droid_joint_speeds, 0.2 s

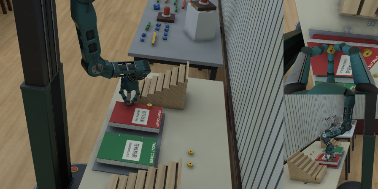R joints -38 0 80 35 -100 62, 243 205 816, 0 -1 -100, 92 -40 0, 18, tips 0 -17 152, 16 9 152, -14 8 152. Torso joints 832. Base. Camera 484 -1265 1900, -10 82 -57, 99 16 6

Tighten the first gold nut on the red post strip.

[0.10, -0.15, 0.17, 0.21, 0.37, 0.50, 0.98, 0.000, 0.000, 0.000, 0.000, 0.000, 0.000, 0.000, 0.000, 0.000, 0.000, 0.000, 0.000, 0.00]
